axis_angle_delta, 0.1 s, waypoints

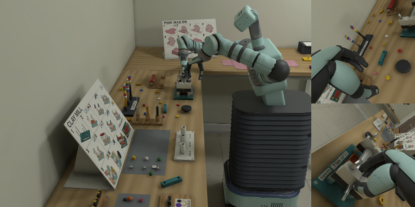R 510 -22 89, 2 3 -100, 0 100 3, 13, tips 13 28 104, 19 54 105, 4 53 105. L 454 362 226, -1 0 -100, -90 43 1, 40, tips 13 -13 105, 20 -65 105, 5 -65 105. Base. Camera 473 1831 783, 10 -90 -43, -99 -10 -2

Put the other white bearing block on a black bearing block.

right position: 0.1 0.0 0.3; gripper: 1.9; thumb: 0.0 -0.3 0.0; index: 0.0 0.4 0.0; middle: 0.0 0.4 0.0
left position: 0.0 0.0 0.0; rotation: 0.26 0.03 -0.96 0.4; gripper: 4.0; thumb: 0.0 0.1 0.0; index: 0.1 0.0 0.0; middle: 0.1 -0.1 0.0
base: 0.0 0.0 0.0
